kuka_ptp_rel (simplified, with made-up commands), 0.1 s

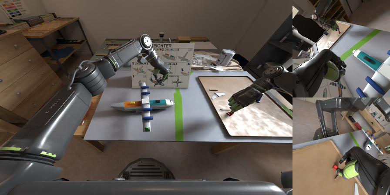R joints 87 67 -98 55 124 -104 -127, 402 -498 65, -1 0 -100, -44 90 1, 8, tips 15 30 124, 15 63 125, 6 44 74, -10 40 66, -21 39 60. L joints 88 -1 -78 41 113 -79 -64, 552 -86 151, 0 0 -100, 24 97 0, 0, tips 15 -36 122, 24 -50 126, 5 -49 125, -10 -43 55, -22 -42 50. Torso joints 272. Base. Head 0 49. Camera 100 -3 529, 65 0 -76, 0 -100 0

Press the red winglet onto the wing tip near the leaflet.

R: PTP_REL {A1 -1.00, A2 -0.26, A3 0.06, A4 -0.41, A5 0.08, A6 0.70, A7 -0.61}
R: GRIP(8.3)
L: SET_thumb({thumb_x 0.5, thumb_y -8.5, thumb_z -2.5})
L: SET_index({index_x -0.7, index_y 4.1, index_z -1.9})
L: SET_middle({middle_x 0.1, middle_y 3.6, middle_z -2.4})
L: SET_ring({ring_x 0.0, ring_y 0.0, ring_z 1.2})
